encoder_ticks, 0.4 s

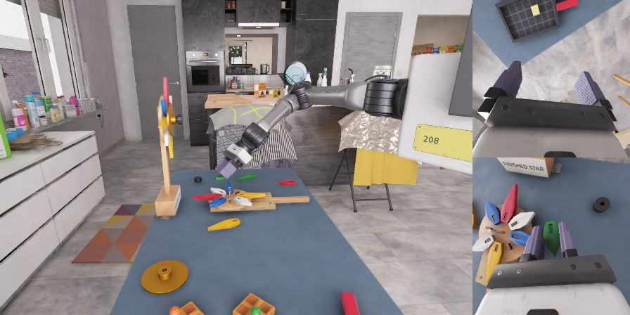R joints 94 99 -118 117 -141 30 53, 433 -542 828, 74 -6 -67, -8 -100 0, 28. L joints 87 54 -63 110 -79 95 -10, 488 235 1048, 10 -30 -95, -93 -37 2, 94. Torso joints 224. Base. Camera 857 248 1159, -49 -82 -30, -85 52 -1
3123,3171,703,3379,439,2391,2653,28,3033,2663,1328,3305,1151,3131,1935,94,224,0,0,2048

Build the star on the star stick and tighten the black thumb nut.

3070,3162,739,3444,516,2337,2495,0,3034,2663,1327,3305,1151,3131,1935,94,224,0,0,2048
